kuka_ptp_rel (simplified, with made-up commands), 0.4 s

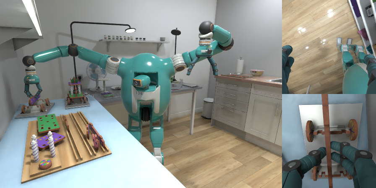R joints 78 123 -101 71 121 -72 28, 185 -761 119, 1 -2 -100, 33 -94 2, 3, tips 0 -11 145, 12 9 147, -12 9 147. L joints 138 99 -99 121 -57 100 -41, 316 314 299, 0 0 -100, 0 -100 0, 126, tips 0 75 145, 12 -74 147, -12 -74 147. Torso joints 477. Base. Camera 1250 3 414, -97 -3 -25, -3 100 0

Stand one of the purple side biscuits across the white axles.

R: PTP_REL {A1 -1.12, A2 -6.34, A3 -7.77, A4 -14.95, A5 9.50, A6 0.51, A7 -10.62}
R: GRIP(0.0)
L: PTP_REL {A1 0.01, A2 0.06, A3 0.00, A4 0.03, A5 0.00, A6 0.01, A7 -0.01}
